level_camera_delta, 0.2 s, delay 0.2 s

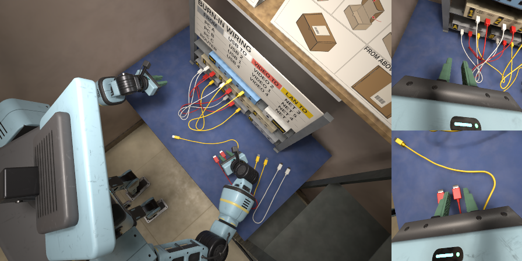R 144 1139 209, -33 79 52, 85 0 53, 32. L -149 981 524, 54 70 47, 65 1 -76, 24. Base. Camera 1166, 0 96 28, 100 0 0

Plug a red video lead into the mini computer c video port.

R500508500501501500500 L500500500 B500500500
